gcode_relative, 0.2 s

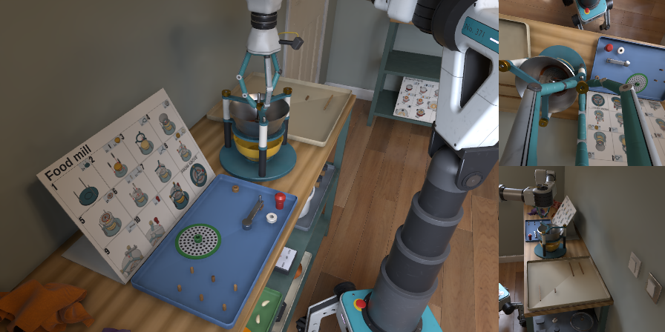R 428 -237 251, 0 0 -100, 79 61 0, 22, tips 0 -17 199, 15 9 199, -15 9 199. Base. Camera 574 624 717, -11 -79 -61, -99 13 1

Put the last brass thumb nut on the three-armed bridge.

G91 G1 X-4.9 Y1.6 Z-11.1 A0.0 B0.0 C0.0 S7.4
